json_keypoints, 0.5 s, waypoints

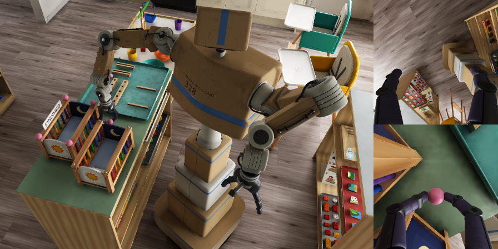R 238 -525 65, 1 0 -100, -97 24 -1, 25, tips 0 -21 145, 0 21 146. L 325 373 455, 0 0 -100, 0 -100 0, 126, tips 0 75 146, 0 -74 147. Base. Camera 861 561 1439, -50 -42 -76, -67 74 4
{"right": {"points": [236.8, -524.8, 184.6, 259.4, -530.0, 64.8, 215.8, -519.3, 64.5], "thumb": [0.0, -20.9, 145.5], "index": [0.0, 20.7, 145.8]}, "left": {"points": [325.0, 372.8, 575.3, 324.7, 299.8, 455.3, 324.6, 445.9, 455.4], "thumb": [0.0, 74.5, 146.0], "index": [0.0, -74.1, 146.5]}, "base": [0.0, 0.0, 0.000]}

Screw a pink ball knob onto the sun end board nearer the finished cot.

{"right": {"points": [236.8, -524.3, 344.3, 251.3, -528.2, 224.3, 222.0, -521.0, 224.3], "thumb": [0.0, -5.7, 139.9], "index": [0.0, -2.0, 136.6]}, "left": {"points": [324.8, 373.2, 575.3, 324.5, 300.1, 455.4, 324.4, 446.2, 455.3]}}
